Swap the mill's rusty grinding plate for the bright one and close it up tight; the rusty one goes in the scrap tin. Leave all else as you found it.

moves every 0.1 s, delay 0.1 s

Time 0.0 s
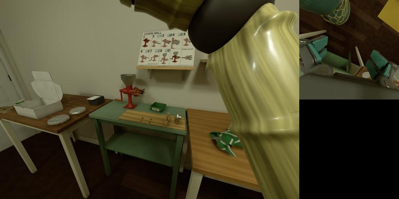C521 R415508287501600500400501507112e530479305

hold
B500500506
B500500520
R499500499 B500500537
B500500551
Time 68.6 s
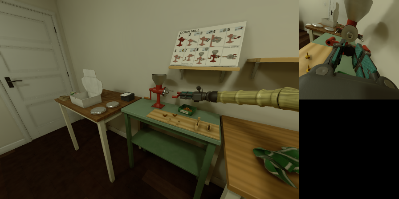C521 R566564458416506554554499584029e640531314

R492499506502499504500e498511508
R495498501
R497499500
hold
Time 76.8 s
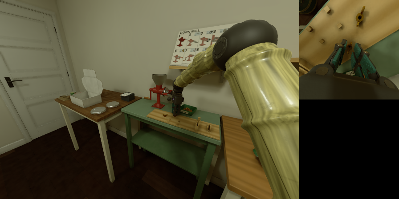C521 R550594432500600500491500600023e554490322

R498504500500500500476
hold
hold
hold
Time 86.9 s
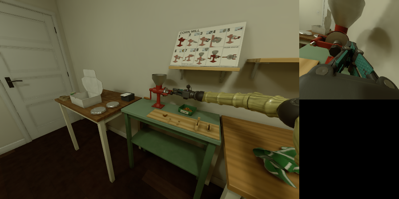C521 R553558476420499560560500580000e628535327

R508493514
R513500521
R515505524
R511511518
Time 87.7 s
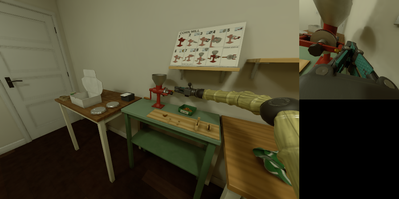C521 R560562487420499559559500580000e621543335

R499530498
R495518492
R490506486
R485499479
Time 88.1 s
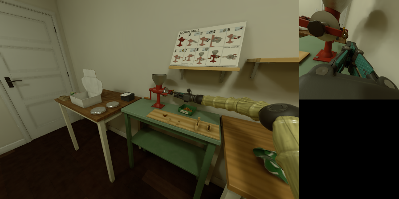C521 R559573484420499560560500580000e625546333

R483496475
R487489481
R495482491
R497476498
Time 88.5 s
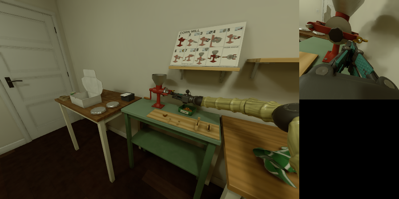C521 R553571476420499560560500580000e630542328

R498471499
R499467500
R501471501
R504481507
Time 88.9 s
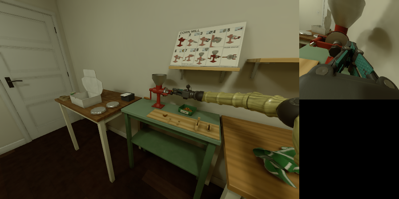C521 R553558476420499560560500580000e628535327

R508493513
R513500521
R515505525
R511511519
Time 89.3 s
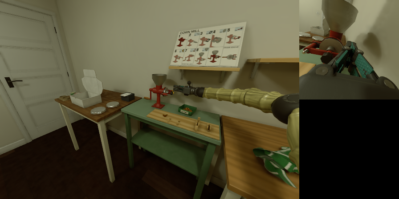C521 R557555483419499559559500581000e621537332

R505517509
R502523502
R501529501
R499533500
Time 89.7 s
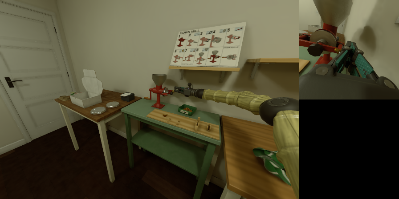C521 R560563487420499559559500580000e621543335

R498528498
R494517492
R490507486
R486500479
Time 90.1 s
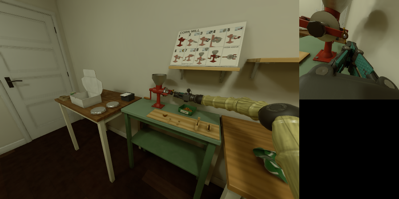C521 R558573485420499560560500580000e624546334

R484496475
R487489481
R494482491
R497476498
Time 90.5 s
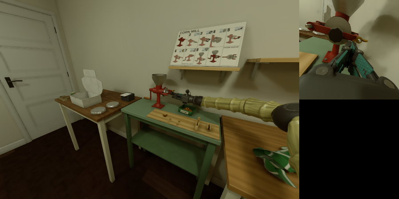C521 R553571477420499560560500580000e629542329

R499473498
R504481496
R509495496502500498500
R513503503513498491500
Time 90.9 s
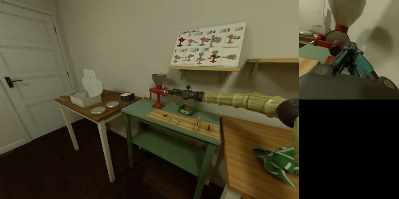C521 R554562475420499560560499580000e630538327

R513504511524496483526
R508505513529495479500
R502503511529495480500
R496501508518497487500
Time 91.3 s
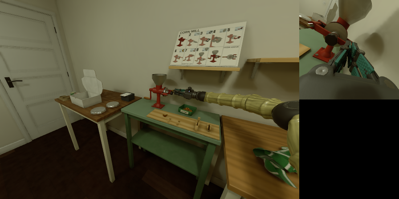C521 R559564479416499554549457576025e626545332

R492500506506499496474
R492499503
hold
hold
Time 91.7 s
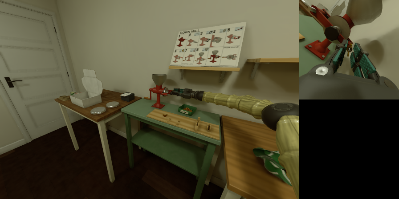C521 R556564482415499552544445571004e624546334

hold
hold
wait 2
R500500499489500506500
R500500499479500513500
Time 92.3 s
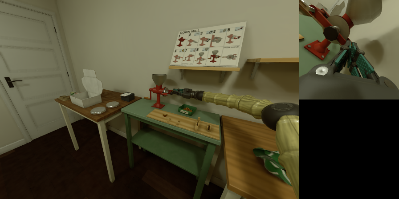C521 R556564482415500553546452574003e623545334

R500500499477500515500
R500500499479500514500
R500500499486499509500
R500500499492499505500
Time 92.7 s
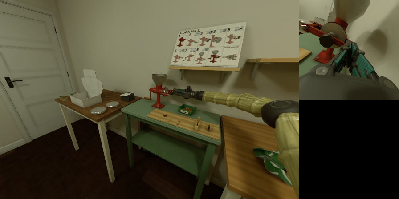C521 R557564482415500553552484584003e622543334

R500500499495500504500
R500500499495500503500
R500500499496500503500
R500500498496500503500
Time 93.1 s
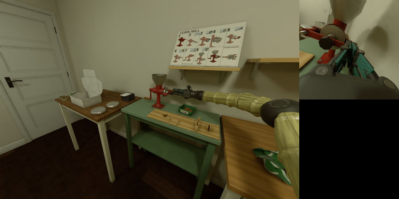C521 R556564482415500553553491585003e621542334

R500500498496500503500
R500500498495499503500
R500500499495499504500
R500500498495500504500
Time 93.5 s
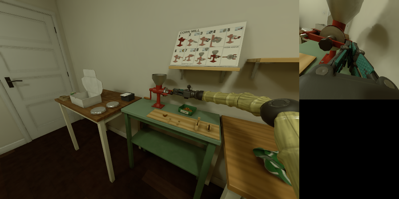C521 R556564482415500552552499585003e621542334

R500500498495500504500
R500500498494500504500
R500500498493500505500
R500500498492500506500
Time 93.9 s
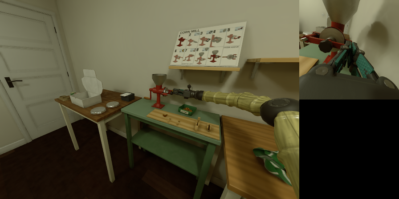C521 R556564482415500553553508585003e621541334

R500500498492499506500
R500500498492499506500
R499500498494500504500
hold
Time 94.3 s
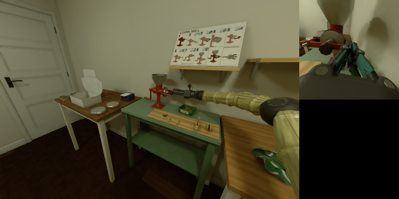C521 R556564482415500553552519583003e620540334

hold
R499499499500500500500
hold
hold
hold
R499499499500500500500
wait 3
R499499499500500500516
hold
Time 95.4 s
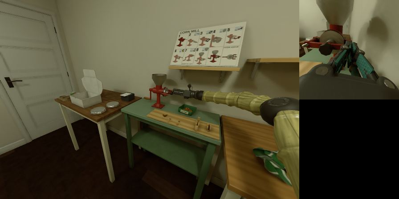C521 R556564482415500553552519583004e620540334

R500500498499499501500
R501501499498499502500
R500501500499500501500
R500499499
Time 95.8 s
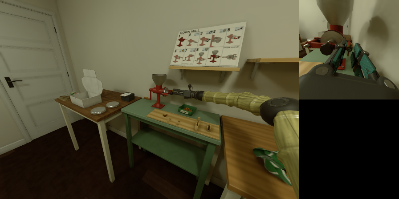C521 R557564482415500553551521583022e620541334

hold
R504500497
R507501495500499499503
R511500489499497496500
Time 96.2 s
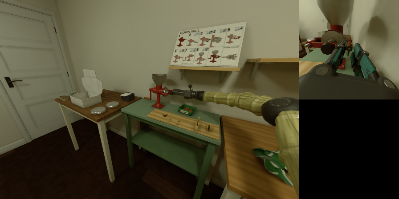C521 R559564480415500552551520583025e622540333

R512500484499495491500
R509501478498493485500
R502504474497490480500
R494505470496488478500
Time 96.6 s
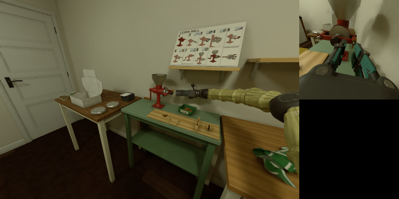C521 R563565472412519543546513588025e621530329

R488507467496488476500
R482509464497488476500
R478510463497488476500
R474512463497489475500
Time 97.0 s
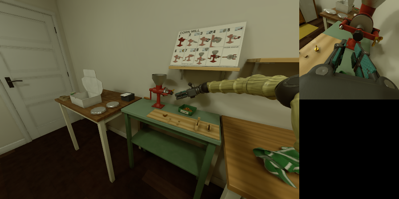C521 R557569456418550527533503595025e613514324

R472512465497489475500
R471512468497490475500
R472514472497490475500
R473516475497490474500
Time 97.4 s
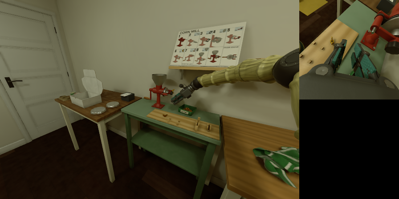C521 R546575442438577514518497598025e596497320

R474516478497491474500
R477516482497492475500
R481517485497492475500
R485519489497492475500
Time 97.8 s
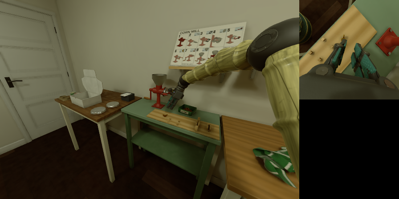C521 R537582434470595505504496600025e569488319

R488518492497492476500e443500505
R492515495497494481500e455503505
R496511498498496487500
R498506499499498492500
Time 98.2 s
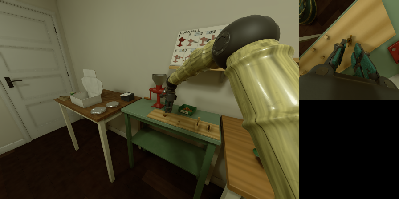C521 R534589432497600500495500600025e550488320

hold
hold
hold
hold
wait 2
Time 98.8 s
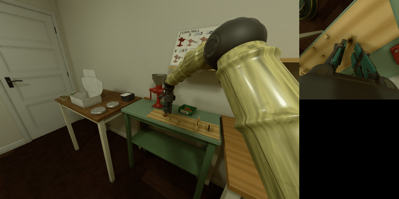C521 R533589431500600500494500600025e548488320

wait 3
R501501499
hold
R500500500
hold
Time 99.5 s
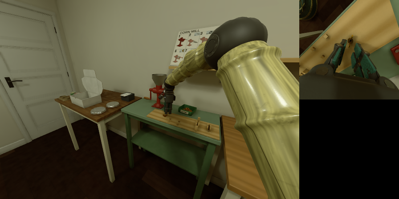C521 R534589431500600500494500600025e548488320

hold
R493505499
R487510498500499500500
R487512498
R493511499
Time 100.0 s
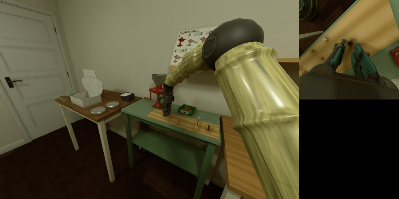C521 R530592431500600500493500600025e545489321

R498508500
R499504500500500500475
hold
hold
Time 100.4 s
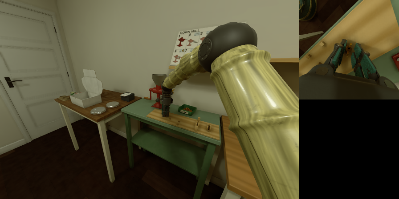C521 R529595431500600500493500600017e545490322

R500500500
hold
hold
R500496500
R500490500501501501500
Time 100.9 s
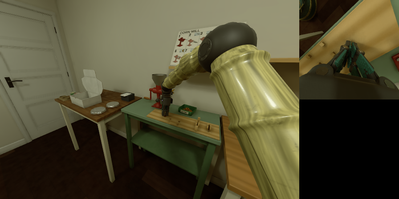C521 R529595431500600500493500600003e545490322

R501483500503501506500
R503479501504502511500
R507478503506503517500
R508480505509504521500
